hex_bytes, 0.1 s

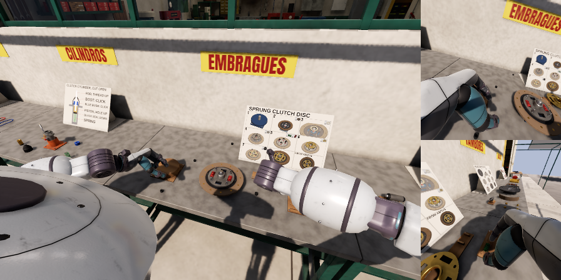R 326 623 523, 14 88 45, 97 -3 -25, 19, tips 21 31 154, 23 85 155, 8 54 93. L -218 583 622, 71 71 1, 2 0 -100, 26, tips 21 -26 153, 22 -91 155, 9 -55 93. Base. Camera 704, -1 57 82, 100 2 0

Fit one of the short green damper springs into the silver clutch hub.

7D581A86E808814836D75800800800800800800800800800800800800800800800C62800800800800800800800800800800800800
